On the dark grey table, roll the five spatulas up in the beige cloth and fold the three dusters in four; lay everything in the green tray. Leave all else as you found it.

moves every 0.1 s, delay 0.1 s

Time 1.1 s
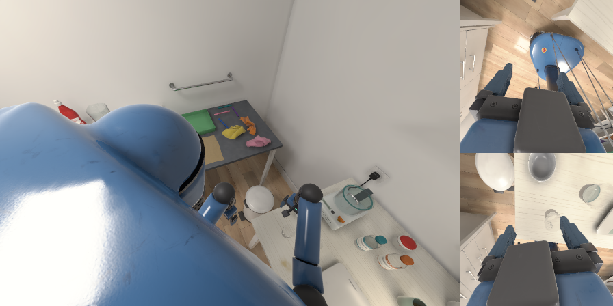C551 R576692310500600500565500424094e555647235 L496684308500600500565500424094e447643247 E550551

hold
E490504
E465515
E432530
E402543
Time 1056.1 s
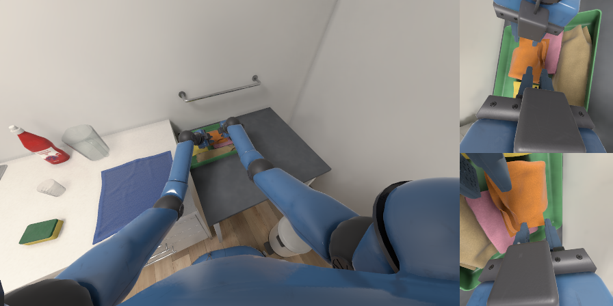C552 R488676431472578556468438571034e529618323 L474670410537570561535551421018e448633294 E490552

R501506497
R502504496
R503503494
R503502493
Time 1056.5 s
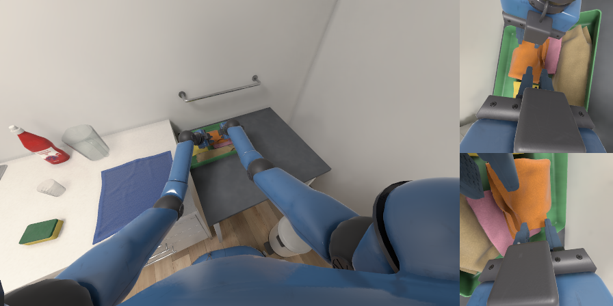C552 R489678431472578556468438571034e530619323 L474670410537570561535551421018e448633294 E490552

R503501493
R502502494
R502502494
R502502494
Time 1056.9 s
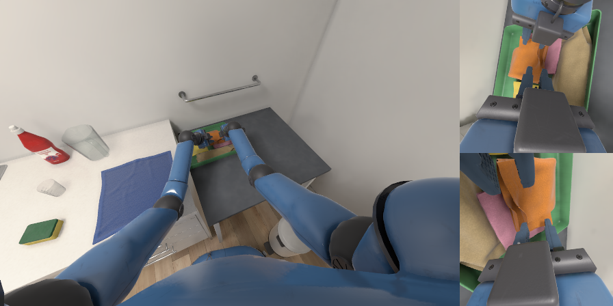C552 R490679428472578556468438571034e531623320 L474670410537570561535551421018e448633294 E490552

R502501495
R502501495
R502501495
R502500496
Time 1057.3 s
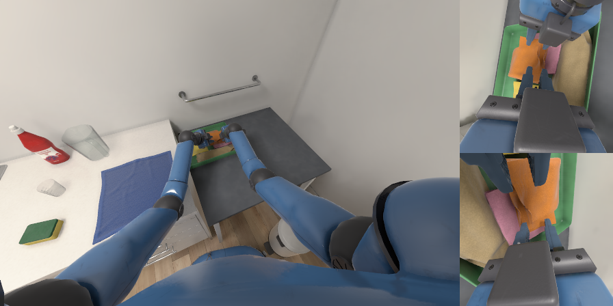C552 R491680425472578556468438571034e532627317 L474670410537570561535551421018e448633294 E490552

R502500496
R501500497
R501500498
hold
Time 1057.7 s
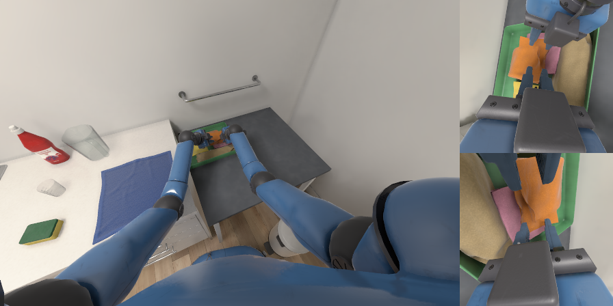C552 R491681424472578556468438571034e532628315 L474670410537570561535551421018e448633294 E490552

hold
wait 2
R499498500
R499496500
R500493500
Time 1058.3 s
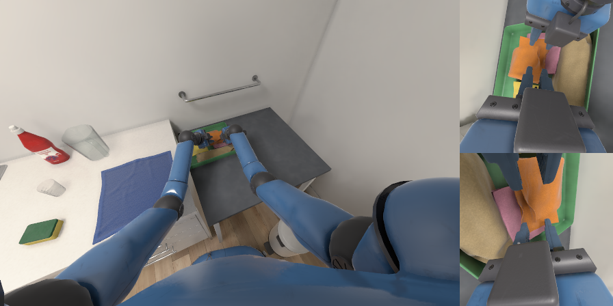C552 R491680424472578556468438571034e532629315 L474670410537570561535551421018e448633294 E490552

R500491500
R499490501
R497489503
R496489506
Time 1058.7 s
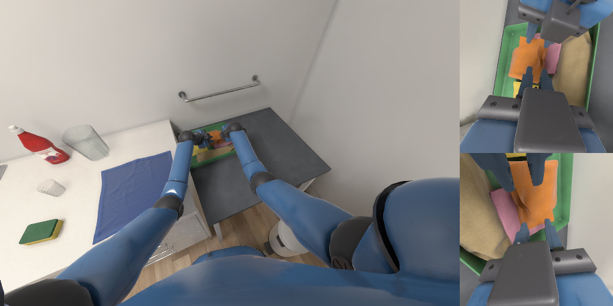C552 R491676424472578556468438571034e532628315 L474670410537570561535551421018e448633294 E490552

R496491508
R496494508
R496497507
R497499504
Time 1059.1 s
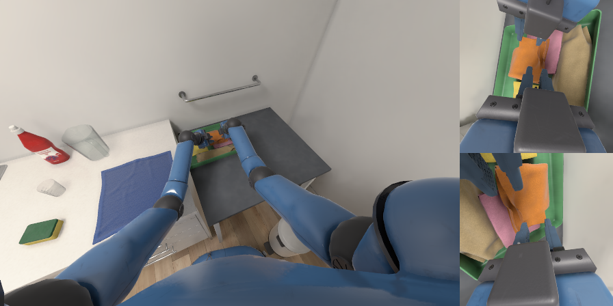C552 R489673428472578556468438571034e531625318 L474670410537570561535551421018e448633294 E490552

hold
hold
hold
R499500502
R497501505
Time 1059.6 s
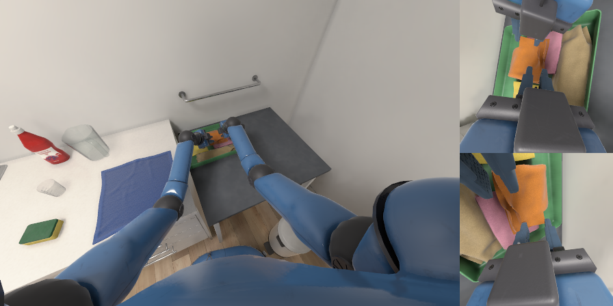C552 R489673428472578556468438571034e530623320 L474670410537570561535551421018e448633294 E490552

R496502508
R495503509
R495504508
R496505507
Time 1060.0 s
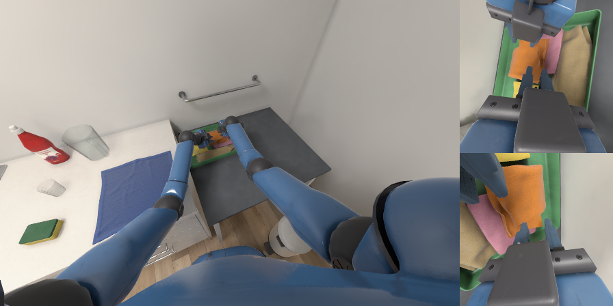C552 R487674432472578556468438571034e529618324 L474670410537570561535551421018e448633294 E490552

R497506505
R498507503
R500508500
R501507498
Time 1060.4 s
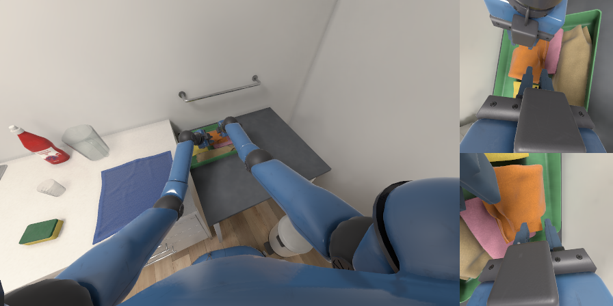C552 R486677434472578556468438571034e527611328 L474670410537570561535551421018e448633294 E490552

R502505496
R502503495
R503502494
R503500493
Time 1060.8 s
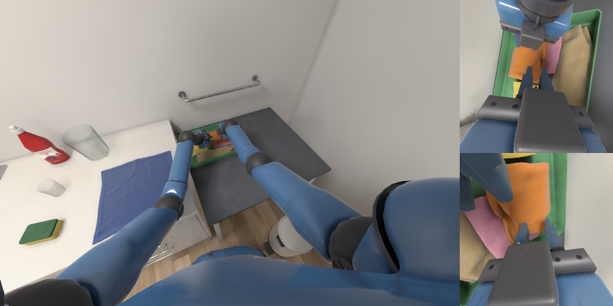C552 R486680432472578556468438571034e528614327 L474670410537570561535551421018e448633294 E490552

R503501493
R502501494
R501500495
R501501495
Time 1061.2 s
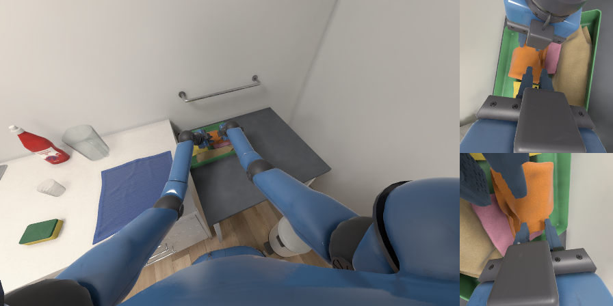C552 R488680430472578556468438571034e529619323 L474670410537570561535551421018e448633294 E490552

R501500497
R501500498
hold
hold
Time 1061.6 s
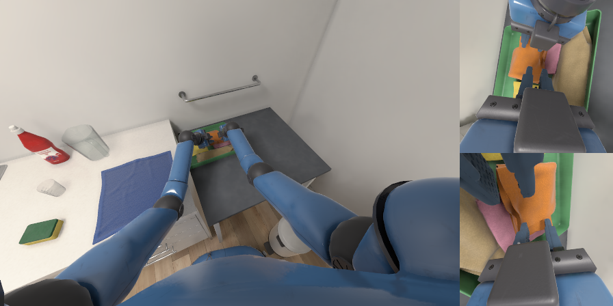C552 R488680428472578556468438571034e530622321 L474670410537570561535551421018e448633294 E490552

hold
R501499499
R502500497
R502501496
R503501495
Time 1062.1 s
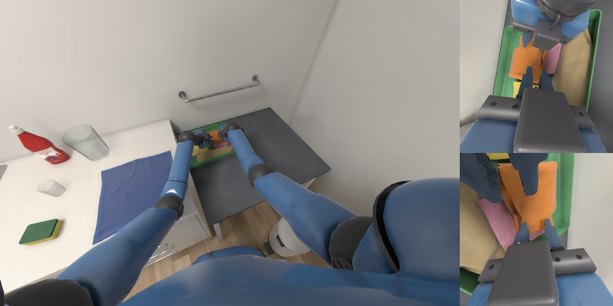C552 R488680428472578556468438571034e530623320 L474670410537570561535551421018e448633294 E490552

R503501495
R503501495
R503500495
R504501495
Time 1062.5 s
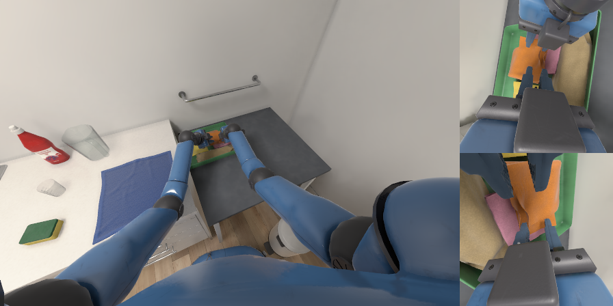C552 R490681426472578556468438571034e531626318 L474670410537570561535551421018e448633294 E490552

R503500496
R503500496
R502500496
R501499497
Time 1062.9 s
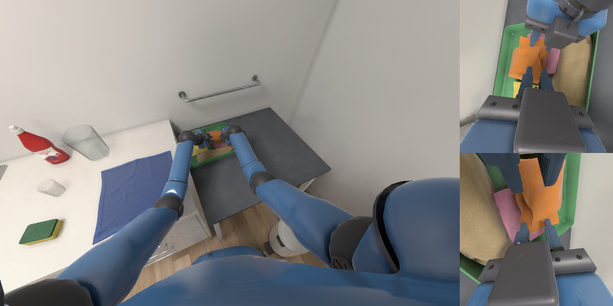C552 R491681424472578556468438571034e532628315 L474670410537570561535551421018e448633294 E490552

R501498498
R501498498
R501494499
R500491498
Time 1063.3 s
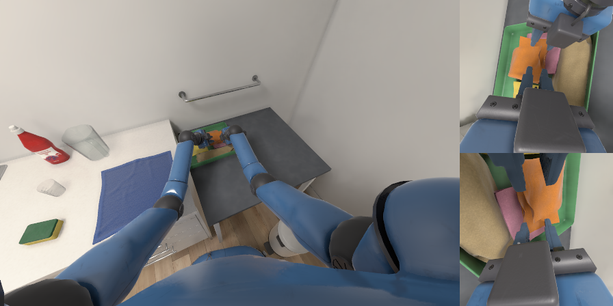C552 R491680423472578556468438571034e532629314 L474670410537570561535551421018e448633294 E490552

R500487498
R501485498
R501483498
R501483497
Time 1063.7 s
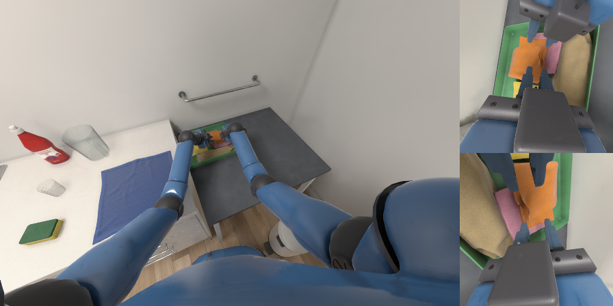C552 R492675422472578556468438571034e533630313 L474670410537570561535551421018e448633294 E490552

R501485497
R501489498
hold
R500499499
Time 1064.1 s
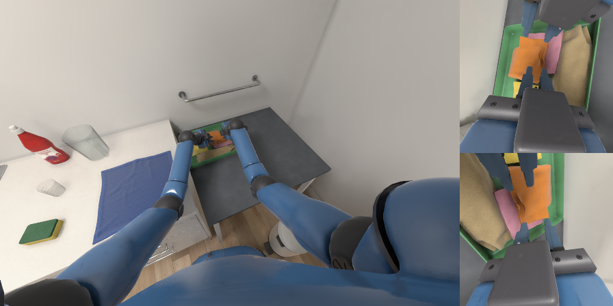C552 R492669421472578556468437571034e533631313 L474670410537570561535551421018e448633294 E490552

hold
hold
R500499500 L500499500
R500496500e500496500 L500495500e500496500
R500489500e500490500 L500489500e500490500
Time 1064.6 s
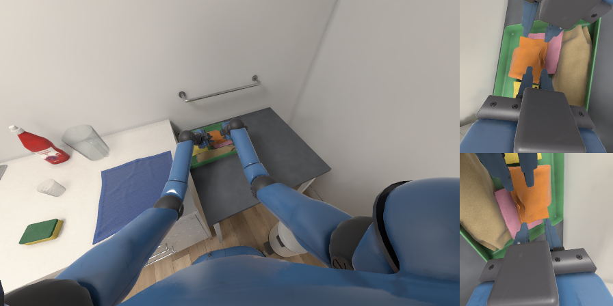C552 R492669421472578556468438571034e533631312 L474670410537570561535551421018e448633294 E490552

R500482500e500483500 L500483499e500483500
R500477499e500480500 L500477499e500479500
R500474499e500479500 L500474499e500479501
R500476499e500480500 L500477500e500480500
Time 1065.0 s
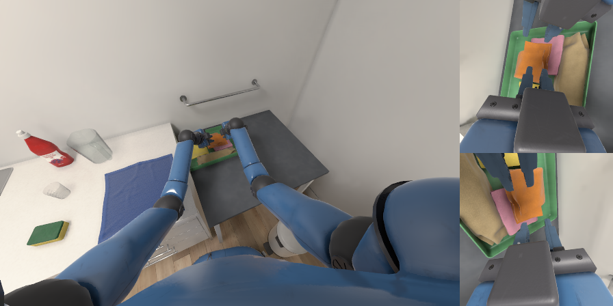C552 R492668421472578556468438571034e533632313 L474669410537570561535551421018e448634294 E490552

R500479500e500480500 L500480500e500480500
R500480500e500480500 L500479500e500480500
R500480500e500480500 L500479500e500480500
R500480500e500480500 L500480500e500480500
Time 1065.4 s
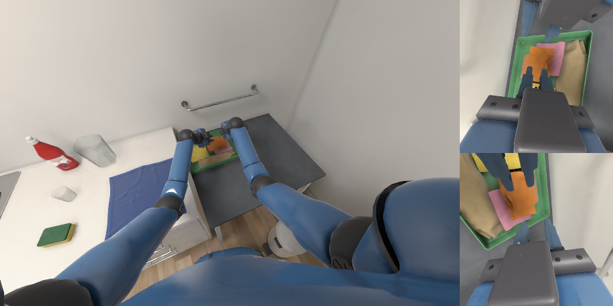C552 R492667421472578556468438571034e533632313 L474668410537570561535551421018e448634294 E490552

R500480500e500480500 L500480499e500480500
R500480500e500480500 L500480499e500480500
R500480500e500480500 L500480500e500480500
R500482500e500481499 L500482500e500480500
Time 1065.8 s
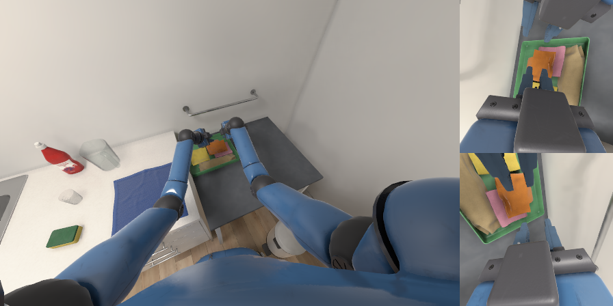C552 R492667421472578556468438571034e533632313 L474668410537570561535551421018e448634294 E490552

R500488500e500483499 L500488500e500482500
Re500491499 Le500490500
hold
hold
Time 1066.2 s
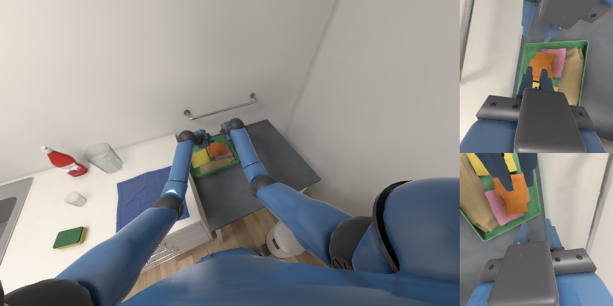C552 R492669421472578556468438571034e533631313 L474670410537570561535551421018e448633294 E490552

hold
hold
R506496495500500500536 L497494492500500501540
R513493491500499501500 L494489484501499502540
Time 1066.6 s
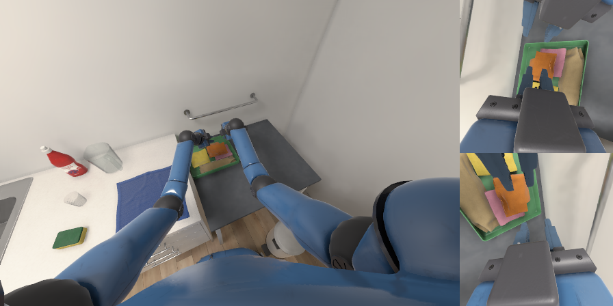C552 R492669421472578556468438571034e533631312 L474670410537570561535551421018e448633294 E490552

R521491486 L491483476502498503540
R526488483500499502500 L489479471502499503540
R527488481499499502500 L487478468501499504540
R527488482499498502500 L487478468501498504530
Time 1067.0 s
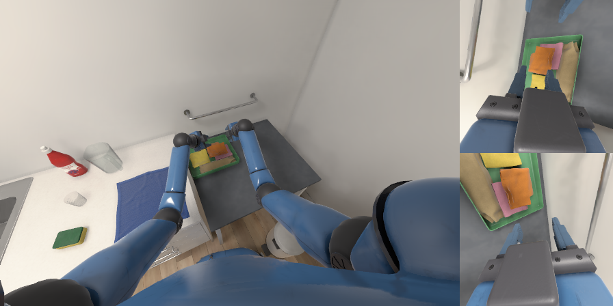C552 R502665415469577555469437571070e538636307 L469662399533570564534554423048e447640285 E490552

R527489483 L486478468502498504500
R527489482499499501500 L486479469502498504500
R528489481499498502500 L486480470501498503500
R529491481500498502500 L486481472501498503500
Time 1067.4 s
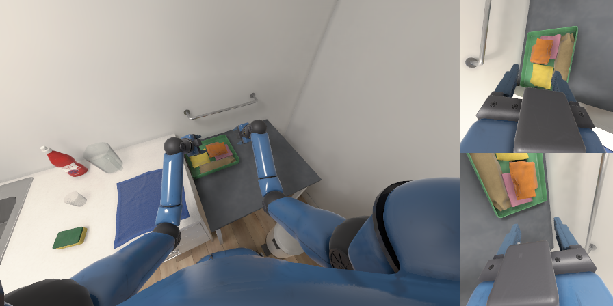C552 R514660406466577554469437571070e544641301 L463653385527570566533558426071e447646275 E490552

R531494479500499502500 L487484475501499503500
R533496478499499502500 L488486479501499503500
R533497477499498502500 L487488481501499503500
R533497477 L487488481501498503500
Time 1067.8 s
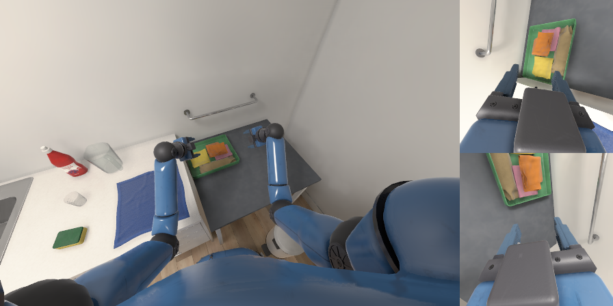C552 R528657397463576553469436571070e550645294 L457646374522570568532561428071e445649268 E490552

R533497477500498502500 L487488481501498503500
R531497478 L488488481501499503500
R526498482499499501500 L490491484501499502500
R518498487499499501500 L493493489501499501500
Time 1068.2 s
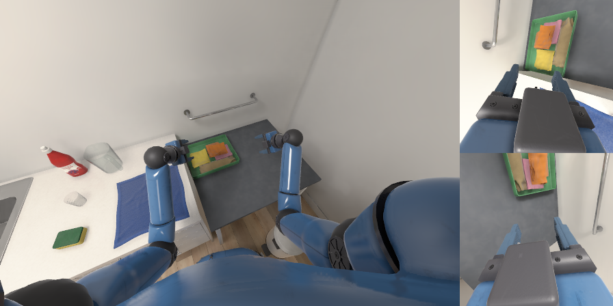C552 R542656387460575552469435570070e556648287 L452641366518569570531564429071e444650263 E490552

R509499494 L496497495
hold
hold
hold
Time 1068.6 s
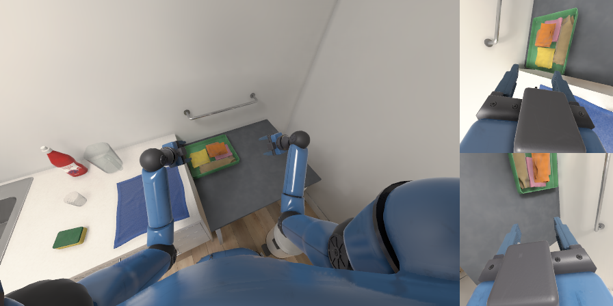C552 R546656385459575551469436570070e557649285 L450640364517569570531564430071e444651262 E490552

R500500499
hold
hold
hold
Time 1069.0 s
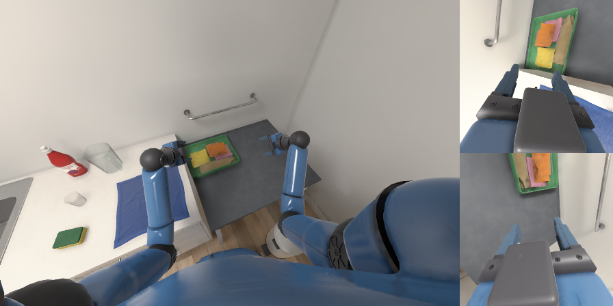C552 R546656384459575551469436570070e557649285 L450640364517569570531564430071e444651262 E490552

hold
hold
hold
hold
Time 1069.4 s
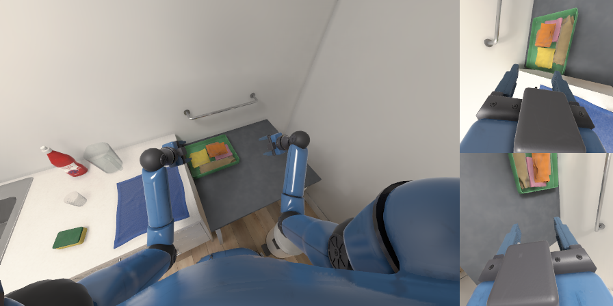C552 R546656384459576551469436570070e557649285 L450640364517569570531564430071e444651262 E490552

hold
hold
hold
hold
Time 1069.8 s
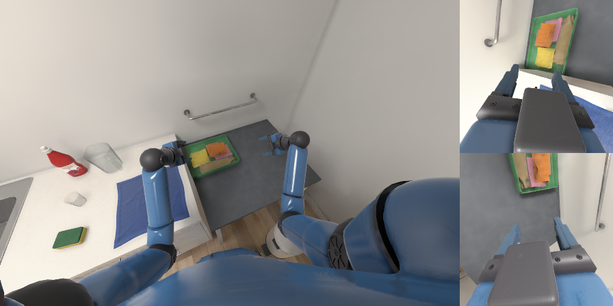C552 R546656384459576551469436570070e557649285 L450640364517569570531564430071e444651262 E490552

done
